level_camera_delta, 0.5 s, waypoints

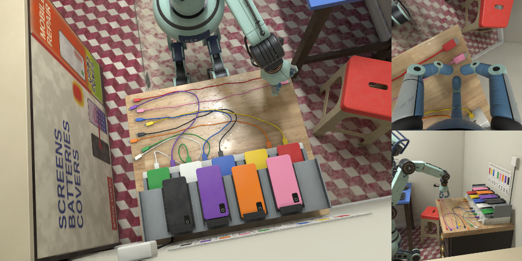R 214 1014 464, 31 95 8, 69 -17 -70, 16, tips 0 -16 133, 14 8 133, -14 8 133. Base. Camera 1054, -7 96 28, 100 7 0

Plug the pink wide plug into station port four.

R506538506500500500500i501500500m500500500 B500500500
